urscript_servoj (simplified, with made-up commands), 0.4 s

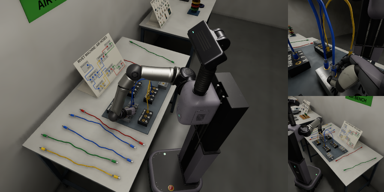R joints 103 7 23 85 -47 -90 -114, 363 -214 50, -7 -76 -65, -100 9 1, 2, tips 19 28 90, 16 49 92, 6 37 53, -9 36 47. Torso joints 825. Base. Camera 408 603 1118, -10 -65 -76, -99 11 4
servoj([1.8003, 0.1308, 0.3967, 1.4797, -0.8209, -1.5648, -1.9923])
rq_move(247)
set_thumb([0.019, 0.028, 0.090])
set_index([0.016, 0.049, 0.092])
set_middle([0.006, 0.037, 0.053])
set_ring([-0.009, 0.036, 0.047])
set_torso([0.825])
set_base([0.000, 0.000, 0.0000])

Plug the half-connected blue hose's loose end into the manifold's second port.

servoj([1.7275, 0.2057, 0.4017, 1.2964, -0.6485, -1.6318, -1.9391])
rq_move(255)
set_thumb([0.019, 0.054, 0.071])
set_index([0.021, 0.023, 0.069])
set_middle([0.006, 0.038, 0.053])
set_ring([-0.008, 0.036, 0.047])
set_base([0.000, 0.000, 0.0005])
